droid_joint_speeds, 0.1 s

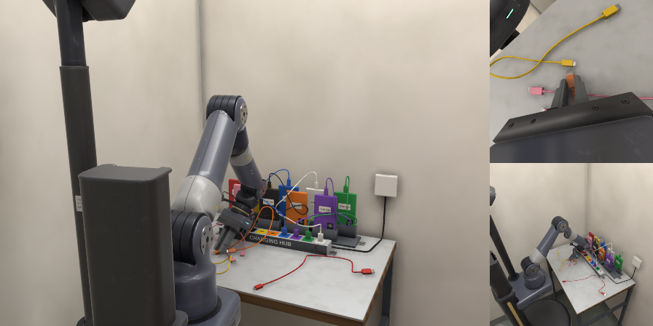R joints 4 53 82 20 79 23, 437 46 16, -49 36 -79, 60 80 0, 15. Torso joints 494. Base. Camera -804 -391 590, 94 27 -22, 27 -96 -1

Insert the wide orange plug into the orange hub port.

[0.00, 0.00, 0.00, 0.00, 0.00, 0.00, 0.93, 0.000, 0.000, 0.000, 0.00]
